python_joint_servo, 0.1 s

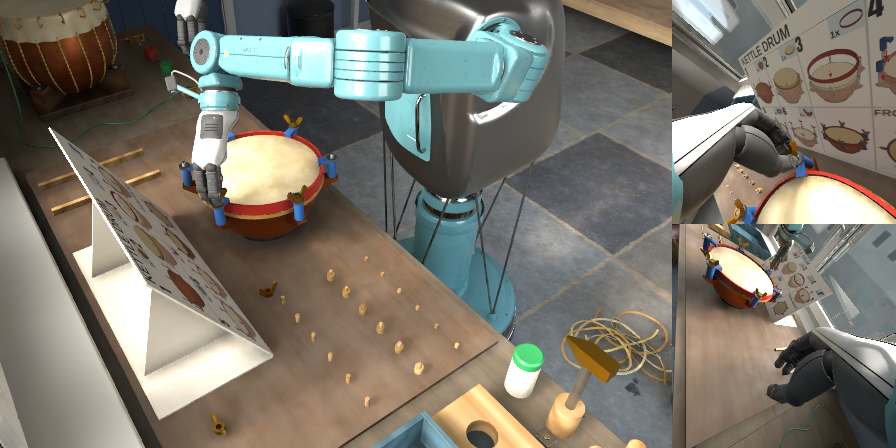R joints 95 77 -67 107 106 -70 -23, 502 -330 211, 0 0 -100, 62 78 0, 26, tips 15 26 125, 24 67 126, 6 67 125. L joints 123 14 -112 83 81 -100 129, 600 151 176, 1 1 -100, -42 -91 -2, 8, tips 14 -33 125, 24 -57 125, 6 -55 125. Torso joints 187. Base. Camera 727 934 790, -30 -68 -67, -91 41 -1
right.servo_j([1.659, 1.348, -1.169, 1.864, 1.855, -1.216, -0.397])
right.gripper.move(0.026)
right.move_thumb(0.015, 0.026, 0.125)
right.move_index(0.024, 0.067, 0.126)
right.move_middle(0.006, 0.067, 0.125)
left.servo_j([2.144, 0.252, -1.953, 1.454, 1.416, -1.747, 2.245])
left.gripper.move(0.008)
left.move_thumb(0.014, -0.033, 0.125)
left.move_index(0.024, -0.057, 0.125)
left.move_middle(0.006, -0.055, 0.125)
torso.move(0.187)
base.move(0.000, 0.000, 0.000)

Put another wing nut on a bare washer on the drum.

right.gripper.move(0.027)
right.move_thumb(0.015, 0.027, 0.125)
right.move_middle(0.005, 0.068, 0.126)
left.servo_j([2.136, 0.251, -1.955, 1.453, 1.411, -1.743, 2.249])
left.gripper.move(0.000)
left.move_thumb(0.015, -0.042, 0.122)
left.move_index(0.023, -0.052, 0.124)
left.move_middle(0.006, -0.052, 0.124)
